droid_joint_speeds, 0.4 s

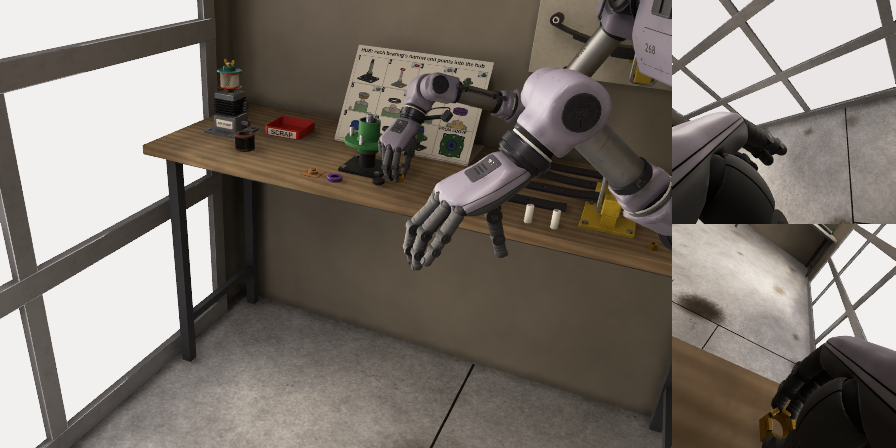R joints 7 28 98 52 -75 -40, 490 -355 43, 0 0 -100, 73 69 0, 24, tips 15 27 124, 22 66 126, 5 66 125, -11 40 61, -27 38 56. L joints 33 28 98 28 -93 4, 592 425 255, 0 0 -100, -100 0 0, 96, tips 15 12 123, 26 -105 124, 5 -106 125, -16 -106 122, -40 -102 103. Torso joints 508. Base. Camera 846 1126 644, -12 -89 -44, -99 11 4

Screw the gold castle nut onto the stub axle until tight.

[0.18, 0.43, 0.05, 0.27, -0.05, 0.38, 0.90, 0.000, 0.000, 0.000, 0.000, 0.000, 0.000, 0.000, 0.000, 0.000, 0.000, 0.003, -0.008, 0.000, 0.001, -0.006, 0.00, 0.00, 0.00, 0.00, 0.00, 0.00, 0.00, 0.000, 0.000, 0.000, 0.000, 0.000, 0.000, 0.000, 0.000, 0.000, 0.000, 0.000, 0.000, 0.000, 0.000, 0.000, 0.000, 0.000, 0.000, 0.000]
